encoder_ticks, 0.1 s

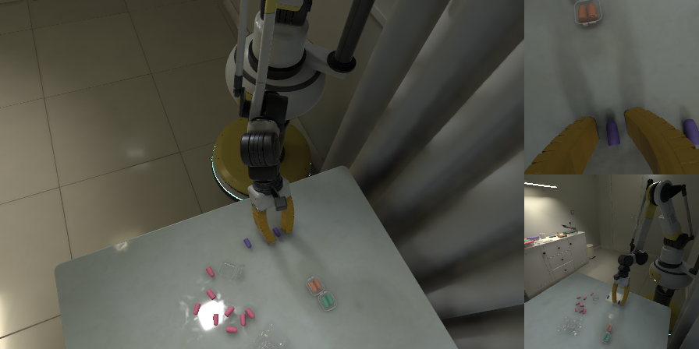R joints -14 41 164 19 69 -43, 530 208 10, 28 38 -88, 81 -59 0, 30. Torso joints 42. Camera 854 215 852, -48 -11 -87, -37 92 9
1886,2517,3916,2264,2828,1555,30,42

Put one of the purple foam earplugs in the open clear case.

1887,2515,3914,2264,2828,1555,8,42
